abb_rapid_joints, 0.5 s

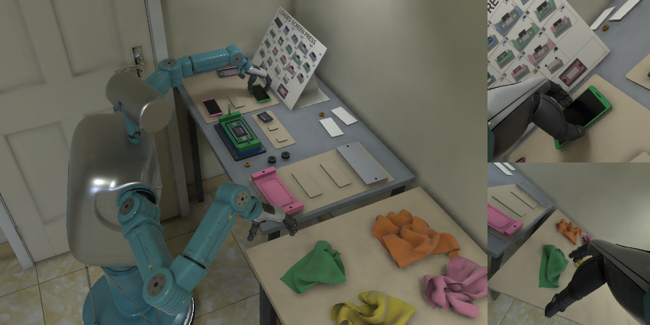R joints 140 84 -92 123 87 -86 39, 474 -370 194, 0 0 -100, 100 0 0, 96, tips 15 -12 123, 21 106 124, 4 106 125. L joints 103 59 -87 51 88 -53 0, 676 554 26, 0 1 -100, -99 -14 0, 54, tips 15 -12 124, 21 -81 125, 4 -81 125. Torso joints 154. Base. Camera 215 -1255 1318, 15 72 -68, 97 -23 -2
T_ROB_R: MoveAbsJ [140.2,83.8,-91.7,122.6,87.2,-86.2,38.8], vmax, fine, tool0;
T_ROB_R: g_MoveTo 96.0;
T_ROB_R: Set_thumb [15.0,-12.0,123.1];
T_ROB_R: Set_index [21.2,105.6,124.3];
T_ROB_R: Set_middle [4.0,106.3,125.3];
T_ROB_L: MoveAbsJ [103.5,59.1,-86.8,50.8,88.1,-52.8,-0.2], vmax, fine, tool0;
T_ROB_L: g_MoveTo 53.5;
T_ROB_L: Set_thumb [14.8,-12.3,124.3];
T_ROB_L: Set_index [21.2,-80.8,125.0];
T_ROB_L: Set_middle [3.8,-80.9,125.4];
Set_torso [154.2];
Set_base [0.0,0.0,0.0];

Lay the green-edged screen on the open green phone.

T_ROB_R: MoveAbsJ [140.2,83.8,-91.7,122.5,87.2,-86.2,38.8], vmax, fine, tool0;
T_ROB_L: MoveAbsJ [103.3,58.9,-86.7,50.5,88.3,-52.6,-0.4], vmax, fine, tool0;
T_ROB_L: g_MoveTo 33.0;
T_ROB_L: Set_thumb [15.8,-26.0,123.4];
T_ROB_L: Set_index [21.1,-72.7,125.0];
T_ROB_L: Set_middle [3.7,-76.2,124.3];
